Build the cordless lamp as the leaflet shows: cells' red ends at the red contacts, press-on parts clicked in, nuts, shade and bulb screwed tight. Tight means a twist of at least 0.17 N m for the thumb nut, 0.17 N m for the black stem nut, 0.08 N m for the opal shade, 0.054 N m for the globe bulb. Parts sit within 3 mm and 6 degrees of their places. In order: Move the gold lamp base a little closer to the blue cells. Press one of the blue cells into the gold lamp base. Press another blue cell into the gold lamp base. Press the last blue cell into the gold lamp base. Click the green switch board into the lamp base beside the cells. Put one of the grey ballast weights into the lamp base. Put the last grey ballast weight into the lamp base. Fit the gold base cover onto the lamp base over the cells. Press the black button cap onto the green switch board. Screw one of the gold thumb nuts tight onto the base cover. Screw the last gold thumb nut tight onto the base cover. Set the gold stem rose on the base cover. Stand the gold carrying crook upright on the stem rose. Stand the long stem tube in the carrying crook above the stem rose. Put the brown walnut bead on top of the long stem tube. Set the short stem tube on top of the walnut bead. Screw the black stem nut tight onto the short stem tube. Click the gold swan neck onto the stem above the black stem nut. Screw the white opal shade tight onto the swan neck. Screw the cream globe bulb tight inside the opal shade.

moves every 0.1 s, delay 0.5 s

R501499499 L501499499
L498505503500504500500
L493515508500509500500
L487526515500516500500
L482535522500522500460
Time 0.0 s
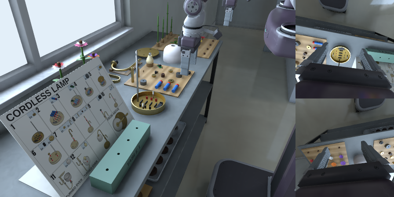C533 R615592592500600500458500409094e630475560 L538598456499600500458500409094e563476446

L480539525500525500460
L479541526501526500460
L479541525501526500466
L479541525501526501500
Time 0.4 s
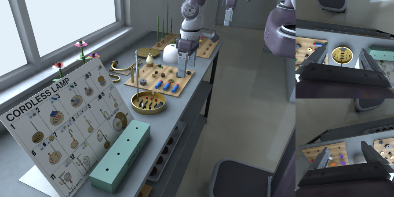C533 R615592592500600500458500409094e630475561 L536603459500600500450500414094e561479448

L481540523501524501500
L484536520501521501500
L490529513501514501500
L496521505501506501500
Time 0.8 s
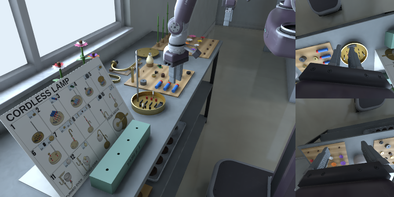C533 R615592592500600500458500409094e630475561 L527621470501600499421500438020e553497456

L499512501
hold
L500500499
hold
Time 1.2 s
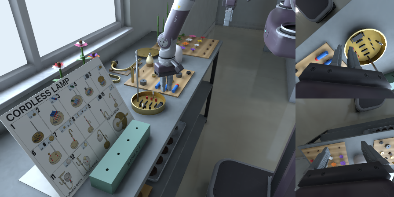C533 R615592592500600500458500409094e630475560 L519638480501600499405501468020e549517463

hold
hold
hold
L501498498
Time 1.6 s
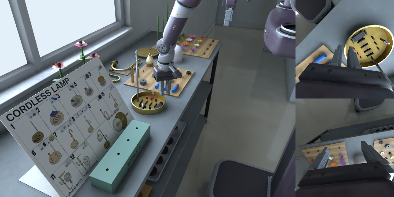C533 R615592592500600500458500409094e630475560 L519642481500600500404500470020e548524464

hold
hold
L500500499
L500505499
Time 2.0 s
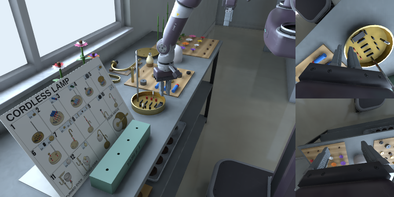C533 R615592592500600500458500409094e630475560 L518642481500600500405500470020e548524464

L500511499
L500514499
L500514499
L501512499
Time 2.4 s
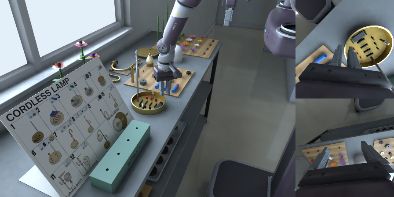C533 R615592592500600500458500409094e630475560 L519642481500600500405500470020e548524463

L501509499
L501504499
hold
hold
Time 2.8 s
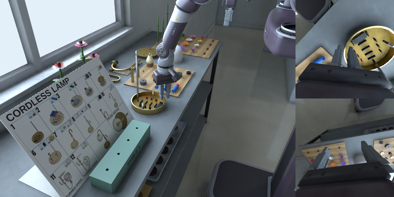C533 R615592592500600500458500409094e630475560 L518648481500600500405500470020e548530463

L500499499500500500480
hold
hold
hold
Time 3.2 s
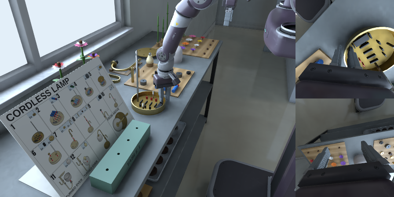C533 R615592592500600500458500409094e630475560 L518651481500600500405500470020e548532463

L501499499500501500500
hold
hold
L501490500500500500500
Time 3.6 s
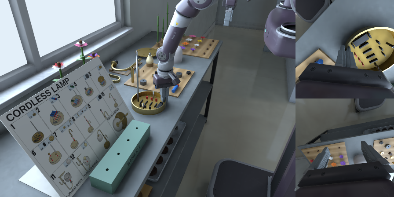C533 R615592592500600500458500409094e630475560 L518651480500600500405500470005e548532463

L501481501500497500500
L500481507500485501500
L502487513500473501500
L503496516499467501500
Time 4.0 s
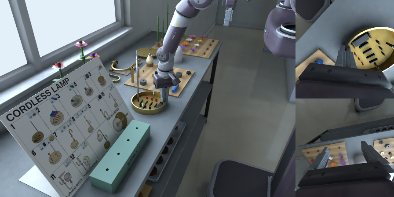C533 R615592592500600500458500409094e630475561 L518651480500600500405500470005e548532464

L502502516499466502500
L502505516500468502500
L502505513500472502500
L501507508499482502500
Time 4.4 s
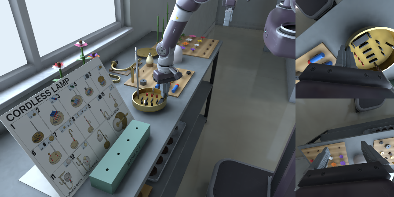C533 R615592592500600500458500409094e630475560 L519645483501600500411501455005e548527464

L501508503499491502500
L501506500
L500502499
hold
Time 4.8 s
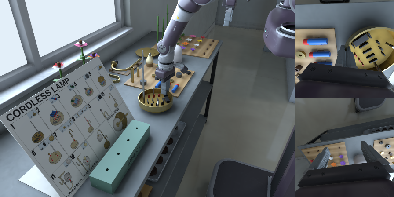C533 R615592592500600500458500409094e630475560 L520647490501600500444501417005e551530468

hold
L500499499500499500513
hold
L501499498
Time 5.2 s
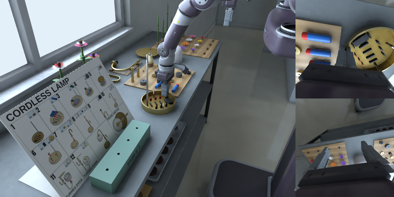C533 R615592592500600500458500409094e630475560 L520650492500600500455500411005e552534470

hold
hold
hold
L501489499
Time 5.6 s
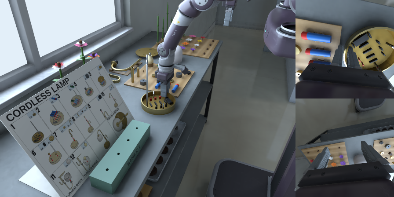C533 R615592592500600500458500409094e630475561 L520650492500600500456500410018e552535470

L501477499
L502465500
L505458503500500500540
L512457510500500499540
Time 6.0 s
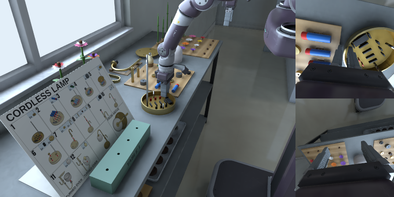C533 R615592592500600500458500409094e630475561 L520650492500600500456500410018e552535470

L520464517500499499540
L527485523500498500522
L529506525500498500500
R500499499 L521521518
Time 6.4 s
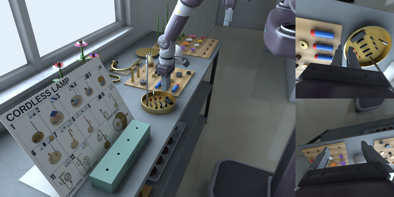C533 R615592592500600500458500409094e630475561 L521637493499600500456500410026e552521470

L511528509
L504524502
L502516500
L501507499
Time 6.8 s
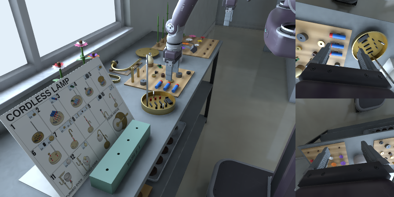C533 R615592592500600500458500409094e630475561 L530629501499600500457500410079e558512475

hold
hold
hold
L499508500500499500500
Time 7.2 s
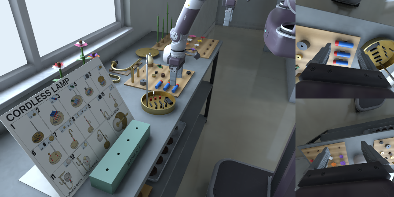C533 R614592592500600500458500409094e630475560 L534640505500600500458500409079e560523479

L498516501
L500517499
L501513499
L501507499
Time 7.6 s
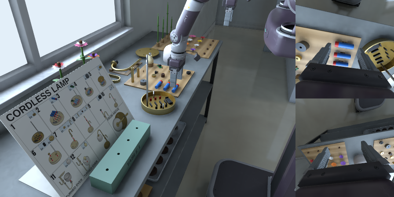C533 R615592592500600500458500409094e630475560 L534641505500600500458500409079e560523479

hold
hold
L500499499500500500481
hold
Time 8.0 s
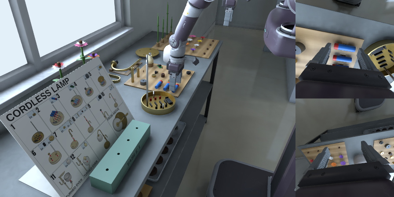C533 R615592592500600500458500409094e630475560 L534647506500600500459500409079e560531480

hold
hold
hold
hold
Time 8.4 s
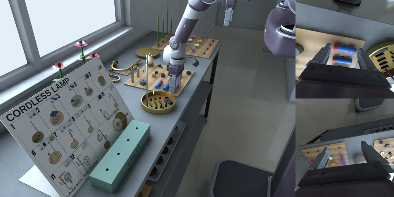C533 R615592592500600500458500409094e630475560 L534648506500600500459500409064e560531480

L500488498
L497478494500497501500
L486479482500488504500
L475485469500479507500
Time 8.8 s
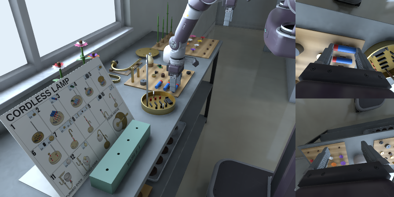C533 R615592592500600500458500409094e630475560 L534648506500600500459500409064e560531480

L468490461500474510500
L466494458500472511500
L466495458500472511500
L467495459499473510500
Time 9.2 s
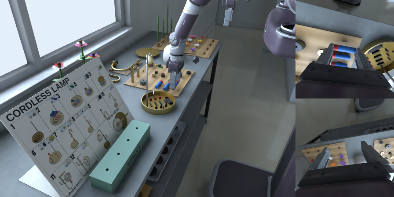C533 R615592592500600500458500409094e630475560 L532642504498600500463499407064e560526479

L471498463499475509500
L476503470500480508500
L486508482500488506500
L495511493
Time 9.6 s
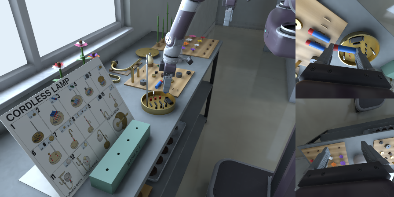C533 R615592592500600500458500409094e630475560 L518639488485599498501498400064e555521471

L499508498
hold
hold
hold
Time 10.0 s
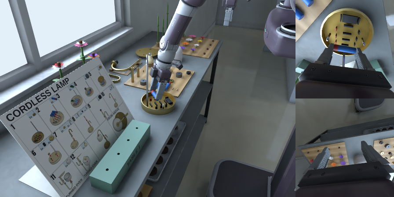C533 R615592592500600500458500409094e630475561 L506640473475596491535500406064e552525461

L501500500
L500501501501499500500
L500503501506499502500
L501505499511500504500
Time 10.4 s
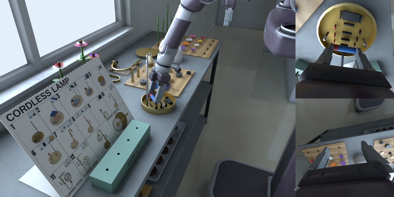C533 R615592592500600500458500409094e630475560 L506642473474596490536500407064e552527461

L501505498509500503500
L501503499
L501502498500500500500
L501501498498500499500
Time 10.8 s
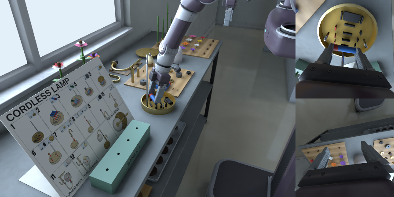C533 R615592592500600500458500409094e630475560 L506643473474596491536502407064e552527461

L501501498493500498500
L501503499489500496500
L501504500492500497500
L501504500498500499510
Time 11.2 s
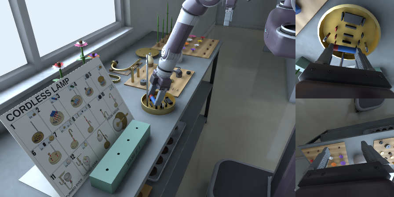C533 R615592592500600500458500409094e630475560 L506645473471596501536511407064e553529457

L500502499500500500507
hold
hold
hold
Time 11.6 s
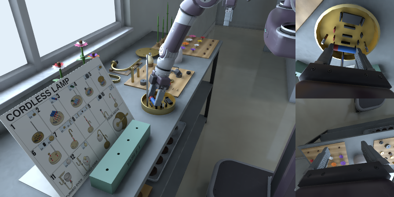C533 R615592592500600500458500409094e630475560 L506646473475596490536500407064e552530460

hold
hold
L501496499
L500492499
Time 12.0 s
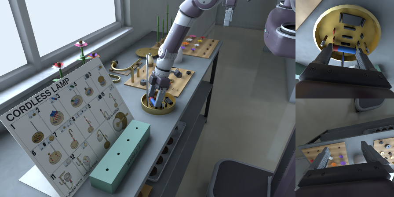C533 R615592592500600500458500409094e630475560 L506647473475596489536499407071e551532461

L500492499
L501493499
L501496499
hold
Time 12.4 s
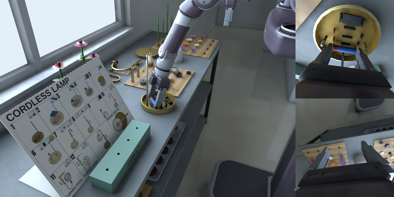C533 R615592592500600500458500409094e630475560 L506647473475596489536499407071e551532461

hold
hold
L501499499500500501465
hold
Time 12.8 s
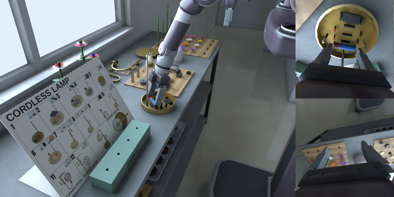C533 R615592592500600500458500409094e630475560 L506644473475596489536499407071e552529461

hold
hold
L500502499
L500505499
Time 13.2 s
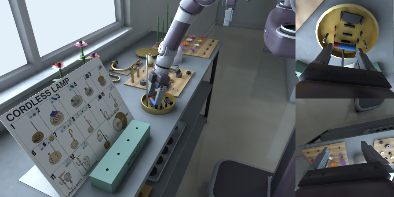C533 R615592592500600500458500409094e630475560 L506644473475596489537499407069e552529461

L500508499501500500500
L501509499
L501511499
L500511499
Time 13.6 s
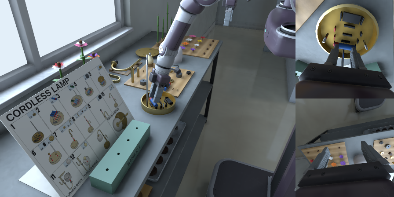C533 R615592592500600500458500409094e630475560 L506645473475596489536499407036e552530461

L500512499
hold
hold
L500500498
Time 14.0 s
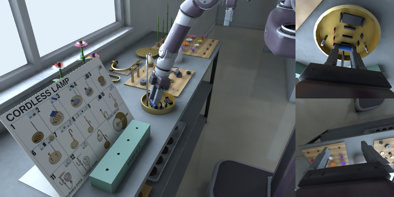C533 R615592592500600500458500409094e630475561 L506647473475596490537500407036e552532461

L502487500499502498500
L507474512500508499500
L515468524500516500540
Re500501500 L522477536500524500540e511476520
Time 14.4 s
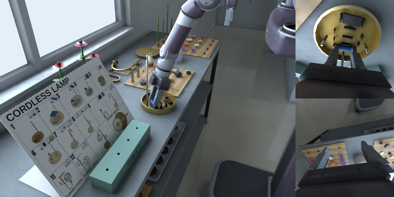C533 R615592592500600500458500409094e630475561 L506647473473596490537501407036e552533461

L525490545500529500525e512488524
Re499500500 L525498549500531500500e512496526
L524500549500531500500e512498524
L522502543500528499500
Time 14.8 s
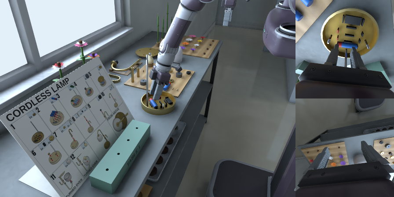C533 R614592592500600500458500409094e630475561 L507640477474596492528500404039e553527462

L519504535501523499500
L513509520501514500500
L506511507
L501508500501501500500
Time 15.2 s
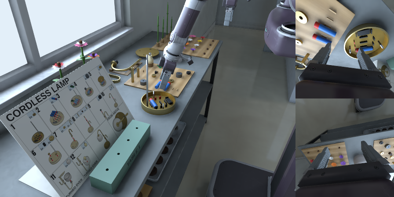C533 R615592592500600500458500409094e630475560 L519636500472596505480499402079e560520475

hold
hold
hold
L502507499
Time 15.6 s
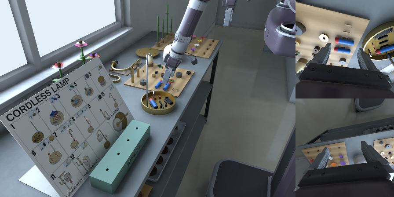C533 R615592592500600500458500409094e630475560 L524640510474596511459499409079e562523480

L503514499
L502514498
L501511499
L500506499
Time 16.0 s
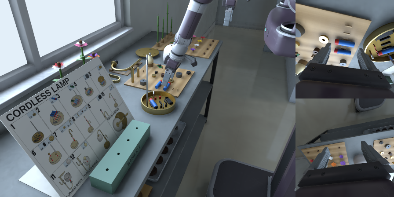C533 R615592592500600500458500409094e630475560 L524641510475596511459500409079e562524480

hold
hold
L501499499500500499481
hold
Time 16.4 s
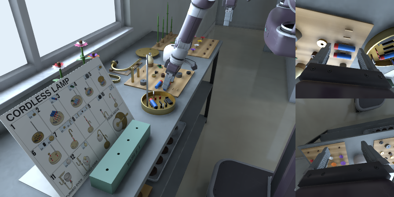C533 R615592592500600500458500409094e630475560 L524647510475596511459500409079e562530480

hold
L501499498
hold
hold
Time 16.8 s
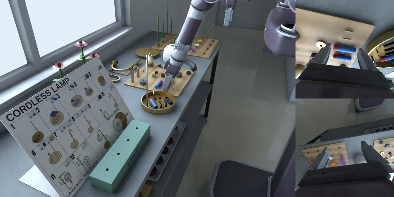C533 R615592592500600500458500409094e630475560 L524647510475596511459500409078e562531480

L501490498
L499480495500498501500
L494479482500489501500
L489483467500479500500
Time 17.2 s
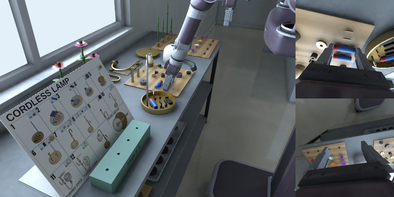C533 R615592592500600500458500409094e630475560 L524647510476596511459500409064e561530480

L486489457500473499500
L484494453500471500500
L484496452499470500500
L485496454499471500500
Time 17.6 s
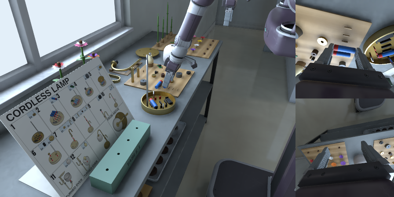C533 R615592592500600500458500409094e630475560 L524642509474596510462500408064e562526479

L488500461499475500500
L491505470499481500500
L495509483499490501500
L498510494500496501500
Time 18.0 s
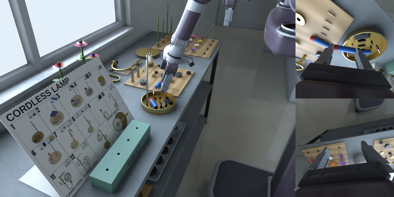C533 R615592592500600500458500409094e630475560 L516638488473596499507501400064e558521468

L501506499
hold
hold
L500499499
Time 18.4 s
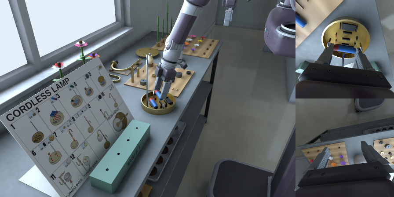C533 R615592592500600500458500409094e630475561 L512639475475596491534500406064e556523463

hold
L499500500
L499502501502501501500
L499504500507501503500
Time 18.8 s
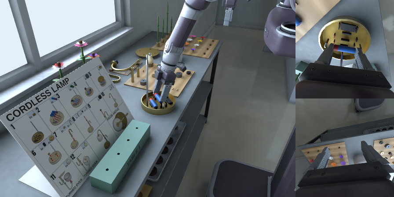C533 R615592592500600500458500409094e630475561 L512642475475596490536500407064e556526462

L500504499512500504500
L502504499509500503500
L502504499
L501503498
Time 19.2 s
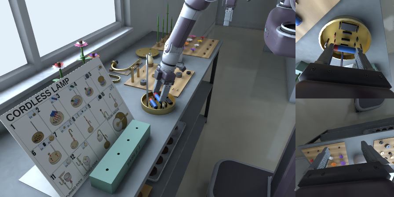C533 R615592592500600500458500409094e630475561 L511642475474596491535501406064e555526462

L501501497498500499500
L501501498493500497500
L501503499490499496500
L501504500493500497500
